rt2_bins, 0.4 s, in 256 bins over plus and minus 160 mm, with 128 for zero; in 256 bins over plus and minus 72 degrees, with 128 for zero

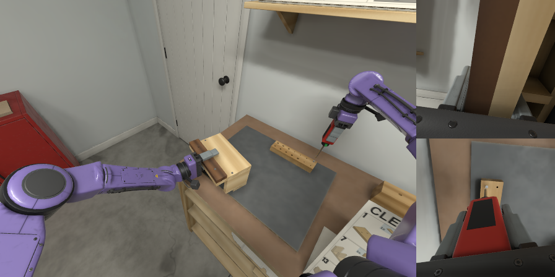R 479 -636 210, 0 0 -100, -71 71 0, 46. L 549 -166 145, 26 -97 0, 0 0 -100, 40. Base. Head -15 43. Camera 131 -23 656, 70 -19 -68, -27 -96 0

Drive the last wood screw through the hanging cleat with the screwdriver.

0 126 128 120 128 128 128 156 128 127 127 128 128 128 255 128 128 128 128 128
